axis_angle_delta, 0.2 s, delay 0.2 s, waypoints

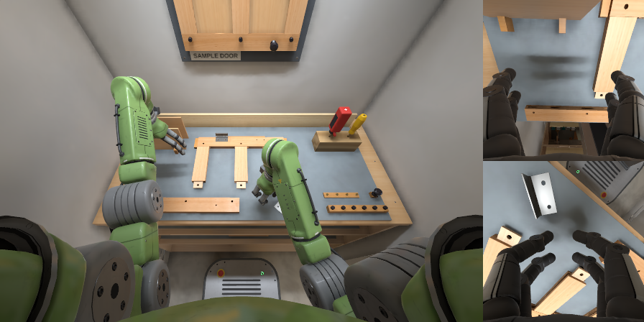R 375 -96 75, 0 1 -100, -59 81 1, 25, tips 18 -21 147, 18 21 146, -18 21 147, -18 -21 146. L 536 303 146, 0 0 -100, 0 -100 0, 126, tips 18 74 147, 18 -74 147, -18 -74 147, -18 74 147. Base. Head 0 56. Camera 104 0 701, 56 0 -83, 0 -100 0

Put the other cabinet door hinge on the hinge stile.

right position: -2.4 -6.8 -0.8; rotation: -0.06 0.00 1.00 8.7; gripper: 2.6; thumb: 0.0 0.0 0.0; index: 0.0 0.1 0.0; middle: 0.0 0.1 0.0; ring: 0.0 -0.1 0.0
left rotation: 0.23 -0.87 0.43 0.2; thumb: 0.0 0.0 0.0; ring: 0.0 0.1 0.0
base: 0.0 0.0 0.0
